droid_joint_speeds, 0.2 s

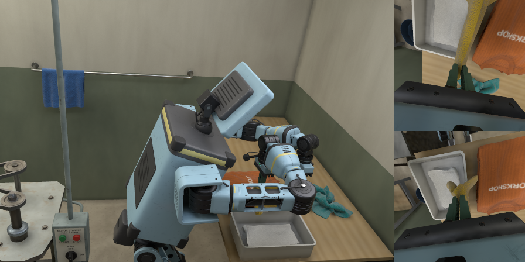R joints 113 14 -83 110 95 -99 94, 371 -8 1047, 1 -6 -100, -5 100 -6, 5. L joints 104 5 -70 70 78 -103 63, 545 -9 1048, 1 -6 -100, -1 100 -6, 10. Torso joints 461. Base. Camera -244 -1207 1981, 21 85 -47, 98 -18 11

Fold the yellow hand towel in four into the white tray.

[0.22, 0.18, -0.21, 0.26, 0.21, -0.05, 0.11, 1.00, -0.08, -0.13, 0.10, 0.05, 0.03, 0.19, 0.13, 0.94, -0.001, 0.000, 0.000, 0.00]
